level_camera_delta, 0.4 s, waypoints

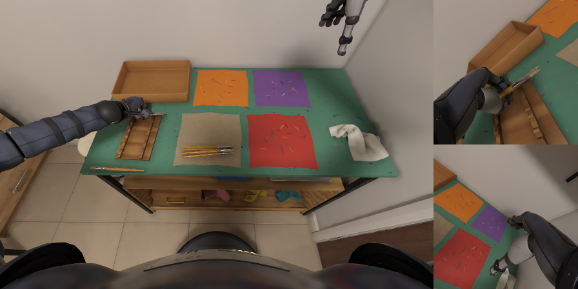R 261 227 432, 0 100 0, 0 0 100, 96, tips 15 -12 123, 21 106 124, 4 106 125, -13 107 122, -28 104 102. L -299 596 508, 1 99 17, -6 17 -98, 0, tips 15 -43 122, 23 -53 124, 6 -54 124, -9 -40 60, -21 -40 55. Base. Head 0 58. Camera 1404, 0 85 53, 100 0 0

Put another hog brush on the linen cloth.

R500500500 L525461485500500500500t500500503i500503501m500503501r500500506l500501505 B500500500 E501500
